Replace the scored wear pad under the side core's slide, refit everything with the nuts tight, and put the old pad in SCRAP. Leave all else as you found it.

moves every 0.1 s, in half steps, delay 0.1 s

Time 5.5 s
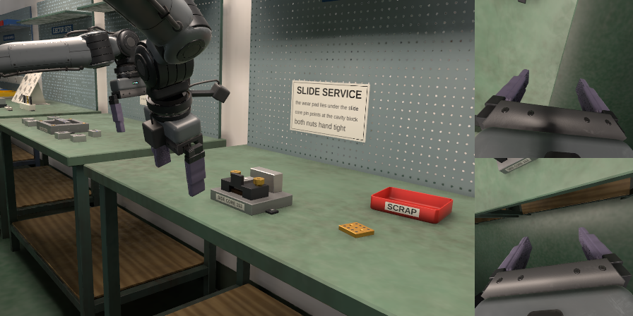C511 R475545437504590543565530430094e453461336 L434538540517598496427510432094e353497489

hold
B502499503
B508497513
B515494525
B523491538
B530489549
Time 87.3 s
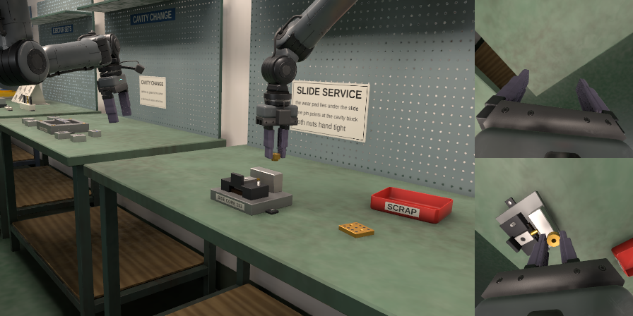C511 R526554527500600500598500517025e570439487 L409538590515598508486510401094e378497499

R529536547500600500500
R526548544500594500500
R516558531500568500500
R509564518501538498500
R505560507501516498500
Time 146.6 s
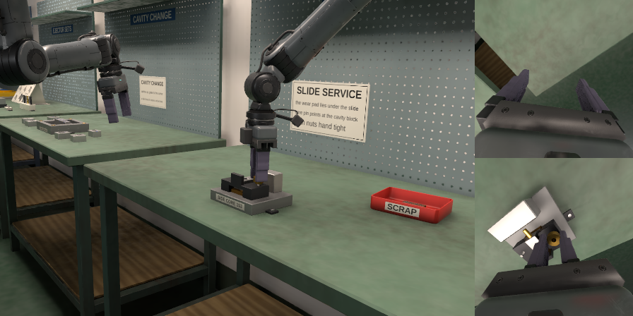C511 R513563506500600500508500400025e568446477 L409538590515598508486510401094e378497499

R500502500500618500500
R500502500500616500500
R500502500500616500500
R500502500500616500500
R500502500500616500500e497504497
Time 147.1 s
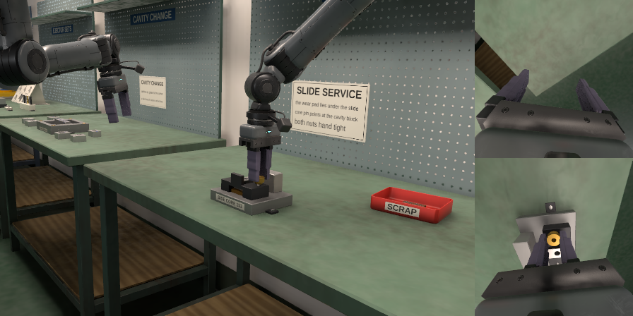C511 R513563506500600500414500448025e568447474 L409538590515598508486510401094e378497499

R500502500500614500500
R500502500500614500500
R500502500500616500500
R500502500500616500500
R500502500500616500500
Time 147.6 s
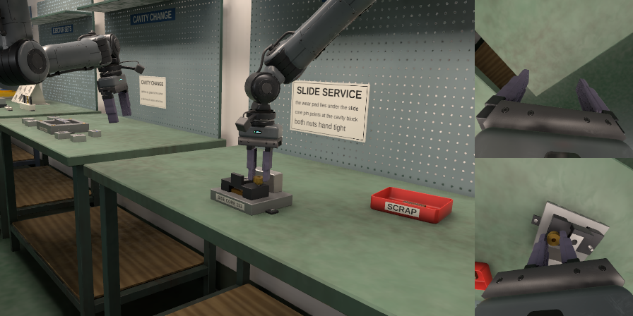C511 R513563506500600500415500552025e567449471 L409538590515598508486510401094e378497499

R500502500500608500500
R500502500500566500500
R500502500500522500500
hold
R500502500500500500500
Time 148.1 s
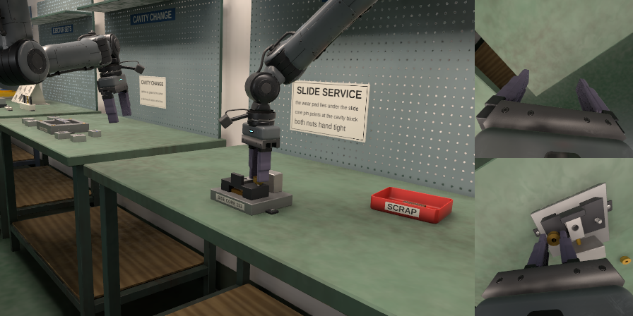C511 R513563506500600500452500588025e567449470 L409538590515598508486510401094e378497499

R500500500
hold
hold
hold
R500500500500500500511
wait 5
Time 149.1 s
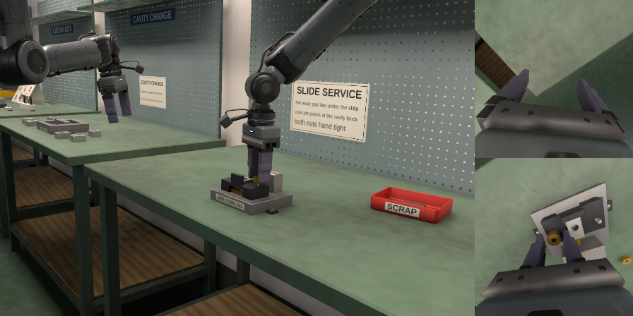C511 R513563506500600500452500588036e567449470 L409538590515598508486510401094e378497499

R500500500500496500500
R500502500500460500500
R500502500500412500500
R500502500500388500500
R500500500500384500500
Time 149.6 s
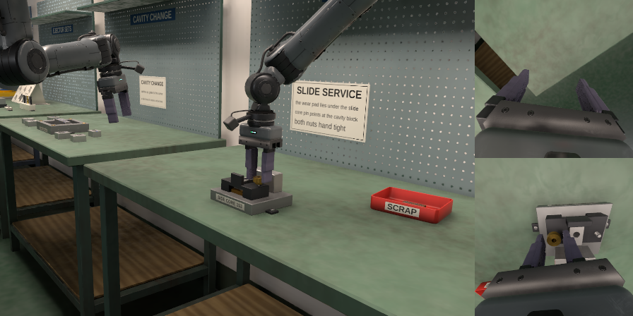C511 R513563505500600500413500550036e567449471 L409538590515598508486510401094e378497499

R500500500500382500500
R500500500500380500500
R500500500500382500500e504492517
R500500500500382500500
R502500501500382500500
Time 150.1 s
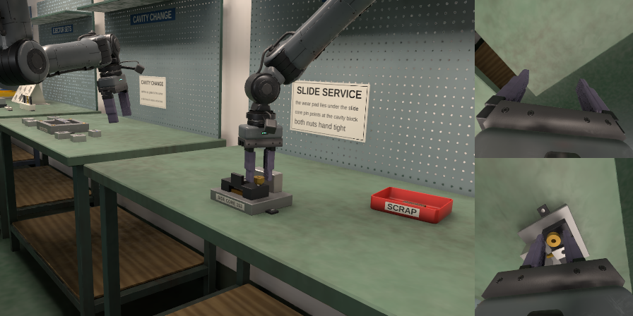C511 R513563506500600500417500443036e568447474 L409538590515598508486510401094e378497499

R500500500500382500500
R500500500500382500500
R499500502500382500500
R498500499500382500500
R500500500500382500500e503492515
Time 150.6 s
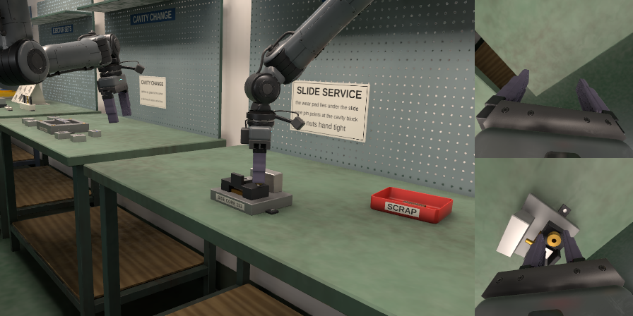C511 R513563506500600500515500401036e568447476 L409538590515598508486510401094e378497499

R500500500500382500500
R500500500500382500500
R498500499500382500500
R500500500502382501500
R502500501502382501500
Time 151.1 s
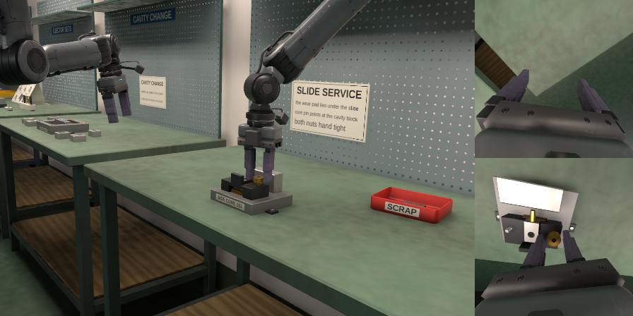C511 R513563506500600500596500470036e568445479 L409538590515598508486510401094e378497499

R501500498500382500500
R500500500500382500500e500494518
R499500502500386500464
R500500503500422500500
R500500497500468500500
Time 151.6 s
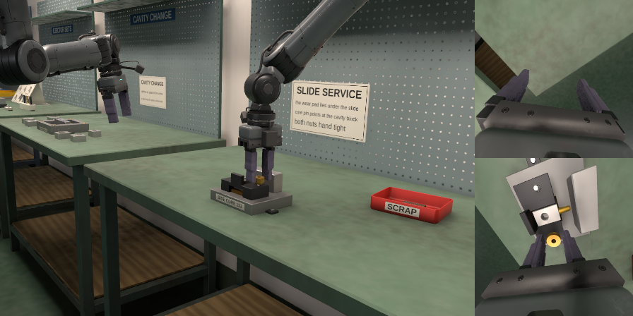C511 R513563506500600500577500564036e569444483 L409538590515598508486510401094e378497499

hold
hold
R500500500
R500500500500504500500
R500500500500540500500
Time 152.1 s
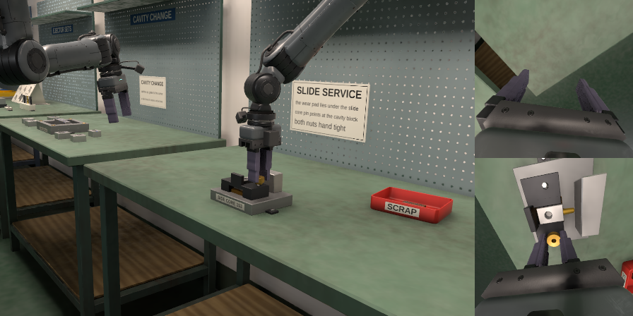C511 R513563506500600500576500566026e569444483 L409538590515598508486510401094e378497499

R500500500500588500500
R500500500500612500500
R500500500500616500500
R500500500500618500500
R500500500500618500500e499504494
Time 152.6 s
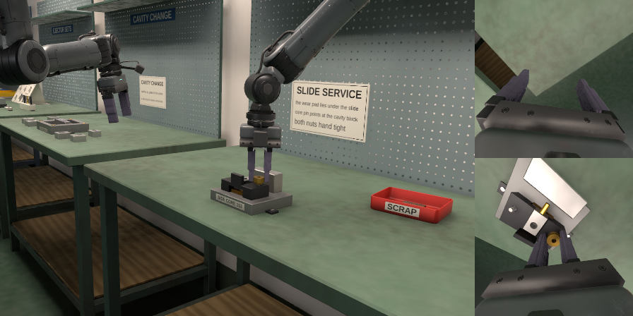C511 R513563506500600500596500473026e568445479 L409538590515598508486510401094e378497499

R500500500500618500500
R500500500500618500500
R500500500500620500500
R500500500500620500500
R500500500500618500500
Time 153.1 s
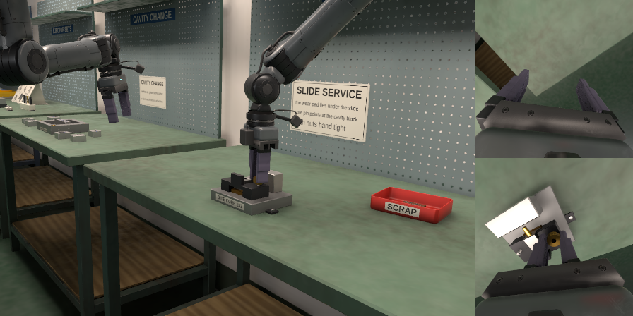C511 R513563506500600500518500402026e568447476 L409538590515598508486510401094e378497499

R500500500500618500500
R500500500500618500500e499502494
R500500500500618500500
R500500500500618500500
R500500500500618500500
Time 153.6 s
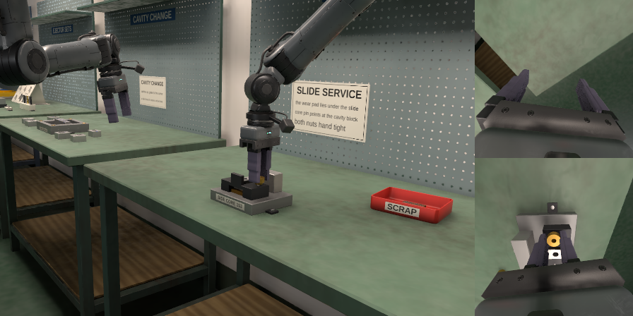C511 R513563506500600500419500441026e568448474 L409538590515598508486510401094e378497499

R500500500500618500500
R500500500500618500500
R500500500500618500500e498502493
R500500500500618500500
R500500500500620500500
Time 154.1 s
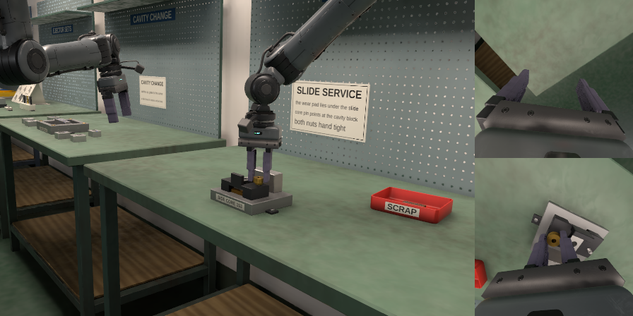C511 R513563506500600500412500547026e567449471 L409538590515598508486510401094e378497499

R500500500500616500500
R500500500500578500500
R500500500500530500500
hold
hold
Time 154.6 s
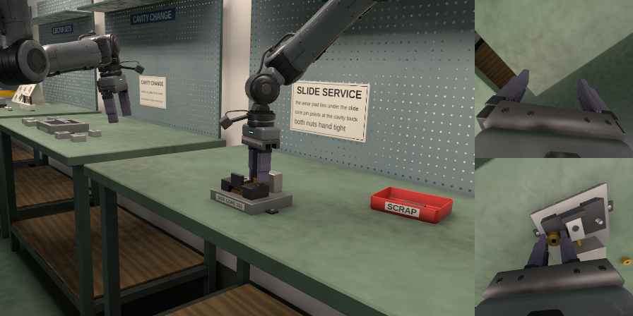C511 R513563506500600500452500588026e566450469 L409538590515598508486510401094e378497499

R500500500500500500510
hold
hold
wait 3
R500500500500482500500
R500500500500436500500
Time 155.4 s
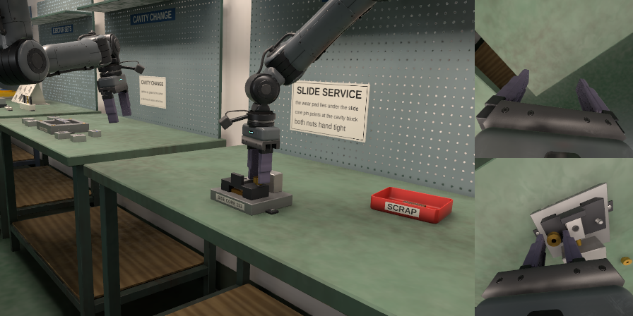C511 R513563506500600500450500587036e566450469 L409538590515598508486510401094e378497499

R500500500500398500500e506494515
R500500500500384500500
R500498500500382500500
R500500500500382500500
R500500500500382500500
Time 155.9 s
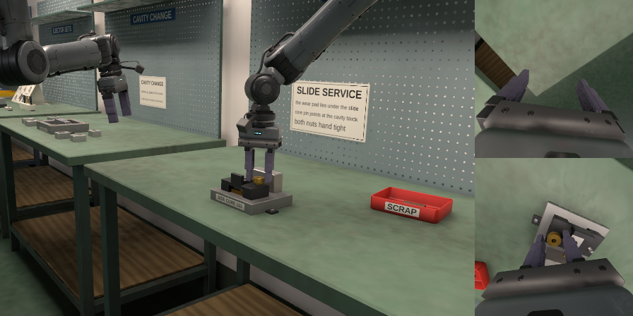C511 R513563506500600500400500508036e567449472 L409538590515598508486510401094e378497499

R500500500500382500500
R500500500500382500500e503492515
R500500500500382500500
R500500500500380500500
R500500500500382500500
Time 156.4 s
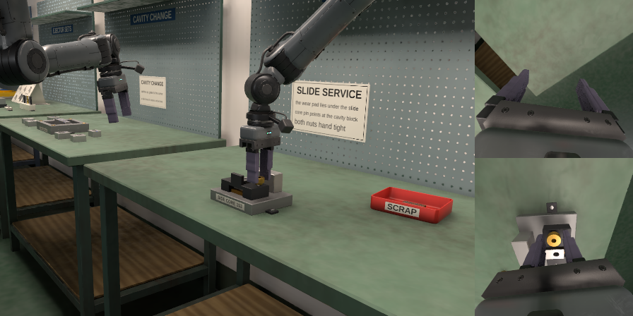C511 R513563506500600500450500414036e568447475 L409538590515598508486510401094e378497499

R500498500500382500500
R499498502500382500500
R500500500500382500500
R500500500500382500500e503494515
R500500500500382500500
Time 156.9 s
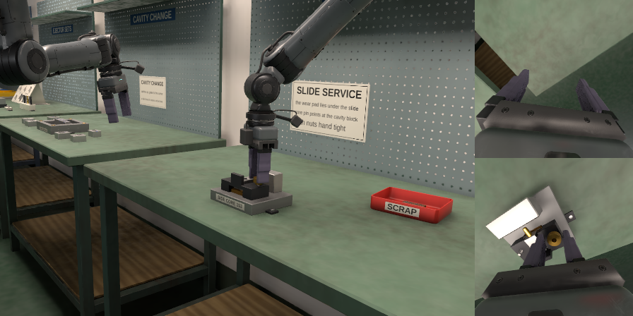C511 R513563506500600500556500417036e568446478 L409538590515598508486510401094e378497499

R500500500500382500500
R498500499500382500500
R498500499500382500500
R499500502500382500500
R500500500500382500500e502492517
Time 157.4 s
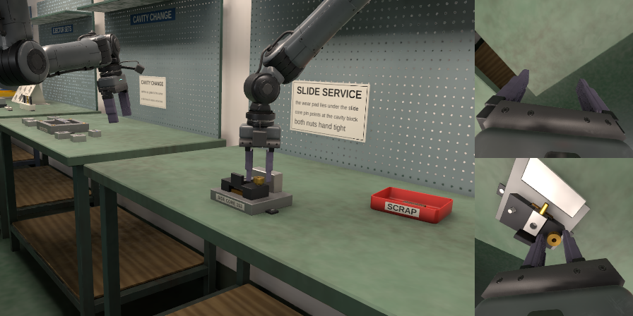C511 R513563505500600500599500515036e569445481 L409538590515598508486510401094e378497499

R502500501500400500464
R502500501500446500500
R501500498500484500500
hold
hold
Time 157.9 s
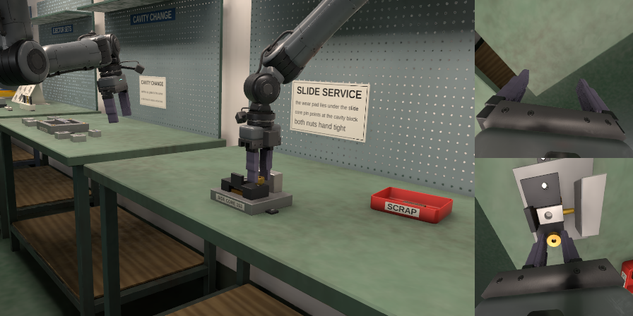C511 R513563506500600501575499566026e569444483 L409538590515598508486510401094e378497499

hold
R501500498500518500500
R501500498500564500500
R501500498500604500500
R500500500500616500500
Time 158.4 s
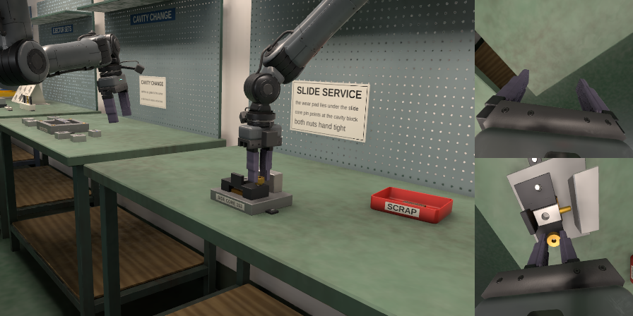C511 R513563506500600501592500539025e569445481 L409538590515598508486510401094e378497499

R500500500499618502500
R500500500499618502500
R498500499500618500500
R498500499500618500500e499502494
R498500499500618500500
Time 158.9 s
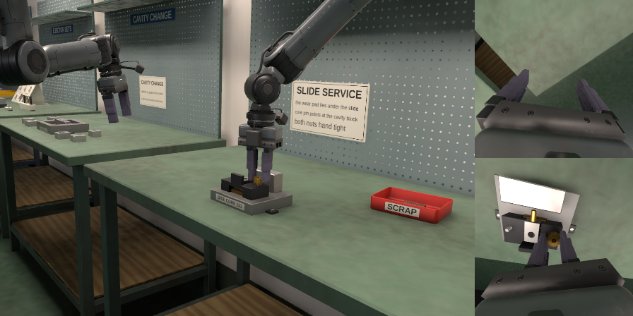C511 R513563506500600500575500434025e568446478 L409538590515598508486510401094e378497499

R498500499500618500500
R498500499500618500500
R498500499500618500500
R498500499500620500500
R499500502500618500500
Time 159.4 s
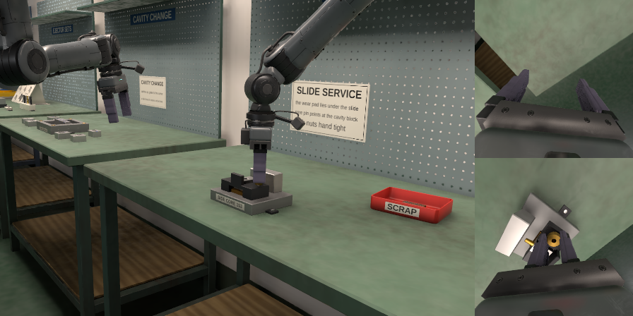C511 R513563506500600500473500404025e568447475 L409538590515598508486510401094e378497499

R499500502500618500500e499502494
R499500502500618500500
R499500502500618500500
R499500502501618498500
R499500502500618500500
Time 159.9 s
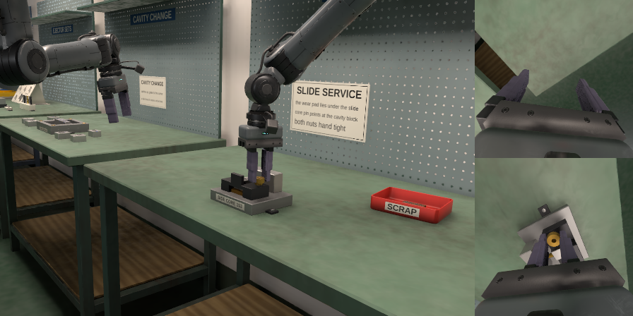C511 R513563505500600500402500482025e567449472 L409538590515598508486510401094e378497499

R500500500500618500500
R500500500500618500500e499502494
R500500500500618500500
R502500501501600498500
R502500501501554498500
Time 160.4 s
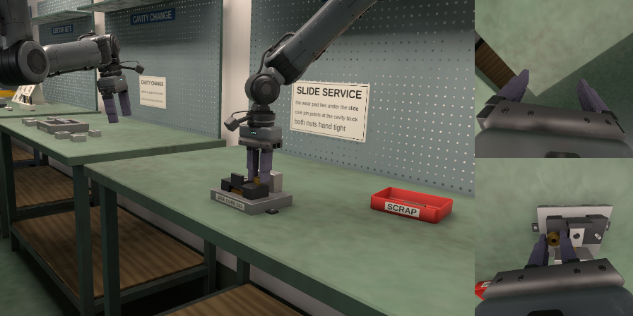C511 R513563505500600500439500580025e566450470 L409538590515598508486510401094e378497499

R502500501500516500500
hold
hold
R500500500500500500511
hold
hold
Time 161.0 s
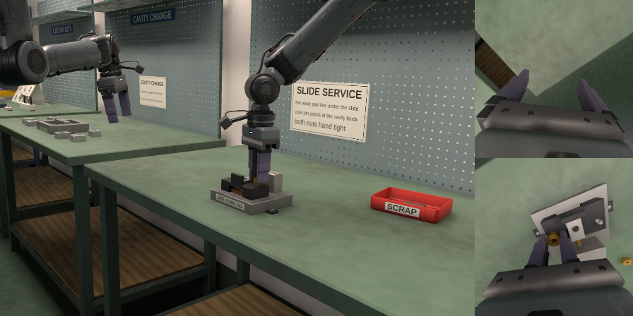C511 R513563506500600500452500588028e566450469 L409538590515598508486510401094e378497499

hold
R500500500500482500500
R500500500500436500500
R500500500500398500500
R500498500500384500500
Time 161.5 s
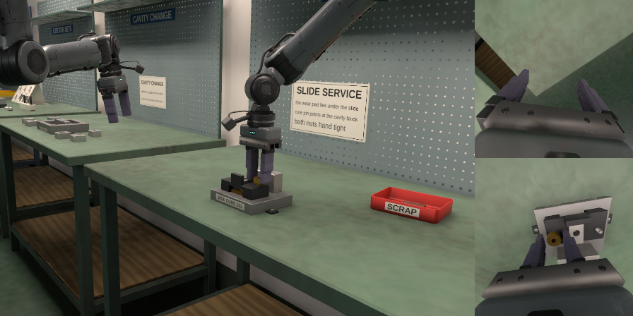C511 R513564506500600500419500559036e567450470 L409538590515598508486510401094e378497499

R500498500500382500500
R500500500500382500500e504492517
R500500500500382500500
R502500501500382500500
R501500498500382500500
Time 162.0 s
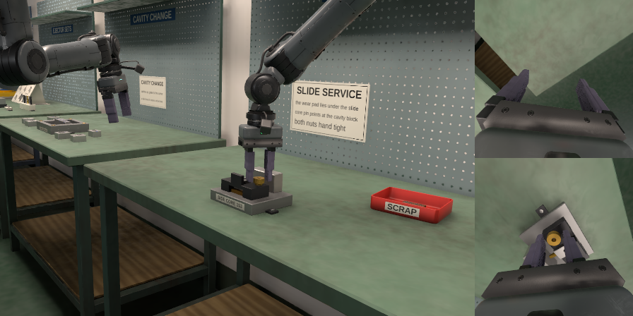C511 R513563506500600500411500454036e568448474 L409538590515598508486510401094e378497499

R500500500500382500500
R500500500500382500500
R498500499500382500500
R500500500500382500500e503494515
R500500500500382500500
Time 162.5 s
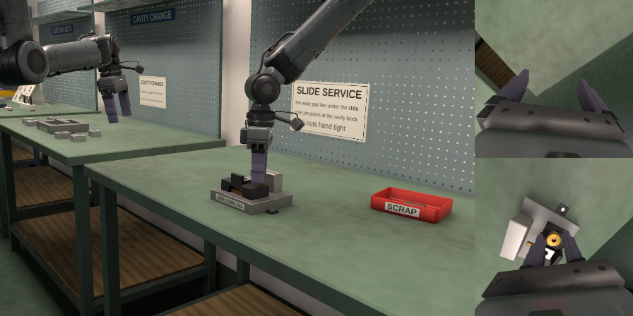C511 R513563505500600500503500400036e568447476 L409538590515598508486510401094e378497499

R500498503500382500500
R498500499500382500500
R498500499500382500500
R500500500500382500500
R500500500500380500500e503492515
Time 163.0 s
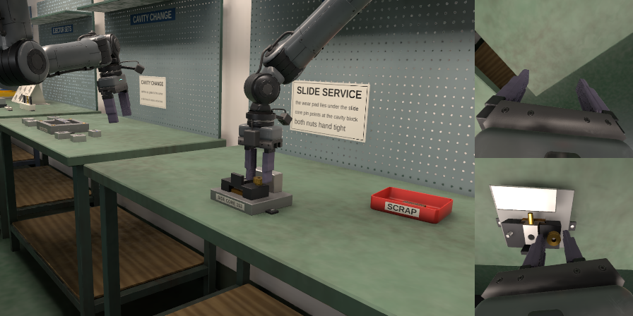C511 R513563506500600500591500460036e568446479 L409538590515598508486510401094e378497499

R500500500500382500500
R499498502500384500500
R500500500500382500500
R500500500500400500464
R501500498500446500500
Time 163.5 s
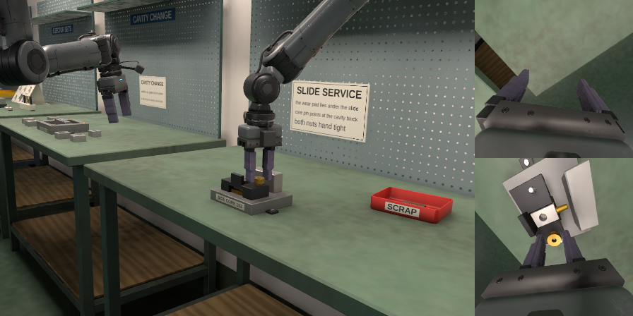C511 R513563506501600500579500561036e569444482 L409538590515598508486510401094e378497499

hold
hold
hold
hold
R500500500500518500500
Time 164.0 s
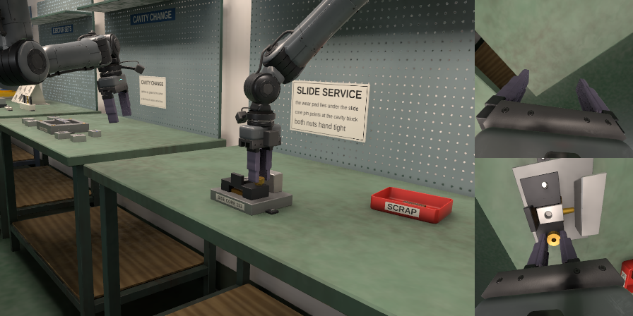C511 R513563506500600500575499566026e569444482 L409538590515598508486510401094e378497499

R500500500500564500500
R500500500500602500500
R500500500500616500500e499502494
R500500500500618500500
R500500500500618500500
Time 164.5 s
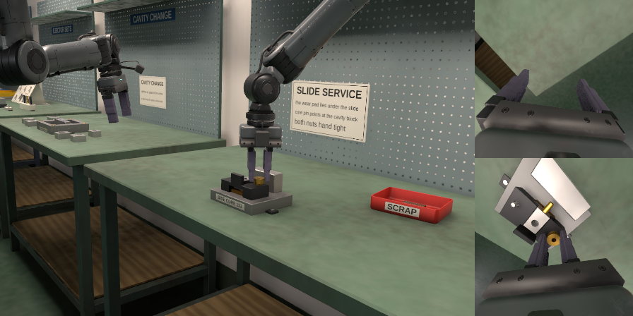C511 R513563506501600500599499484026e569445480 L409538590515598508486510401094e378497499

R500500500502618501500
R500500500502618501500
R500500500500618500500
R500500500500618500500
R500500500500618500500e499502494
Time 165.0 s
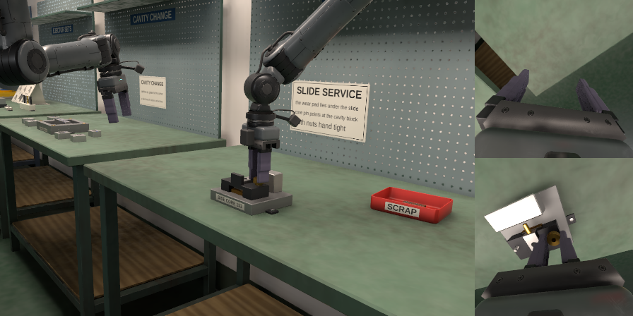C511 R513563506500600500529500404026e568447477 L409538590515598508486510401094e378497499

R500500500500618500500
R500500500500620500500
R500500500500620500500
R500500500500618500500
R500500500500618500500
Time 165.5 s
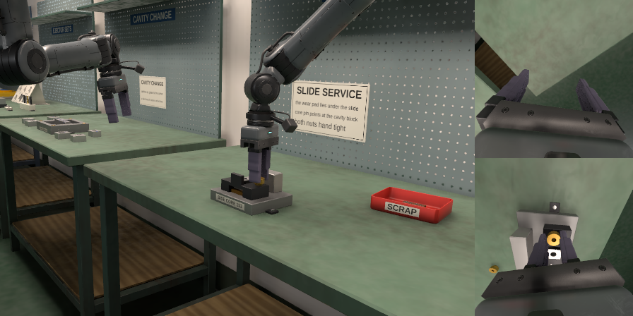C511 R513563506500600500426500433026e567448474 L409538590515598508486510401094e378497499

R500500500500618500500e501502493
R500500500500618500500
R500500500500618500500
R500500500500618500500
R500500500500618500500
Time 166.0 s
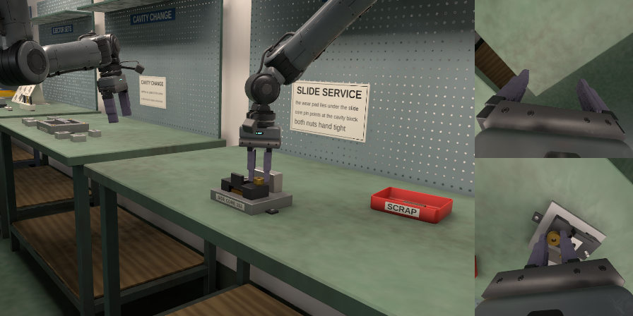C511 R513563506500600500407500537026e567449471 L409538590515598508486510401094e378497499

R500500500500618500500
R500500500500600500500e498502496
R500500500500554500500
hold
hold
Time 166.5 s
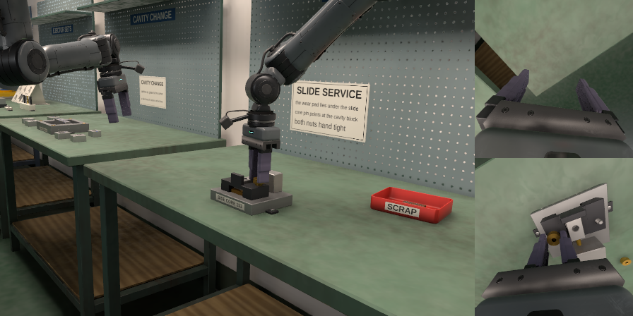C511 R513563506500600500452500588026e567450470 L409538590515598508486510401094e378497499

R500500500500500500510
hold
hold
hold
R500500500500496500500
R500500500500460500500
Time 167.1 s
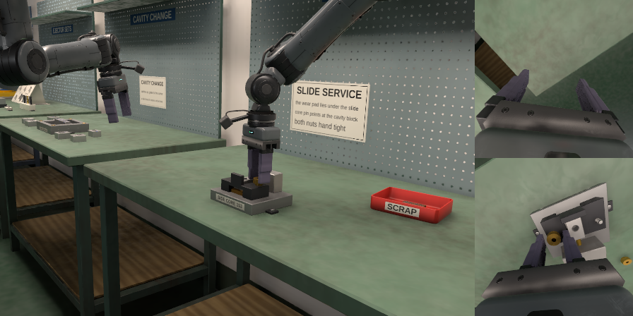C511 R513563506500600500452500587036e567450470 L409538590515598508486510401094e378497499

R500500500500416500500
R500500500501392498500
R500500500501384498500
R500500500500384500500
R500500500500384500500
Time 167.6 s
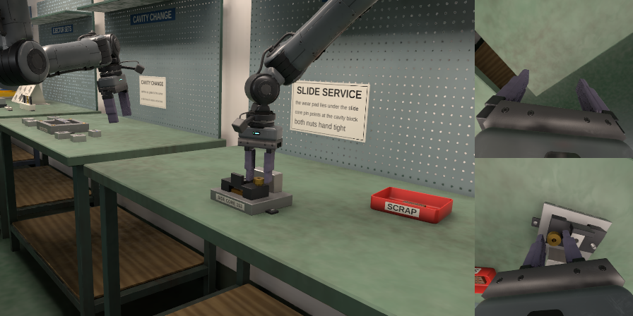C511 R513563506500600501402500520036e567449471 L409538590515598508486510401094e378497499

R500498500500384500500e503492515
R498498499498384499500
R502500501500386500500
R500502500500386500500
R500500500500384500500
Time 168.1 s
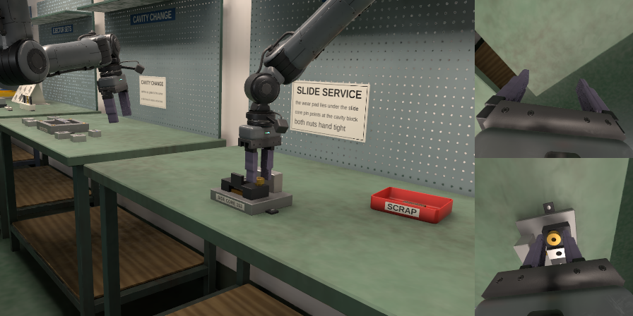C511 R513563506500600500437500422036e568447475 L409538590515598508486510401094e378497499

R500500500500384500500
R500500500500384500500e503494515
R500500500500384500500
R499498502500386500500
R498498499500386500500
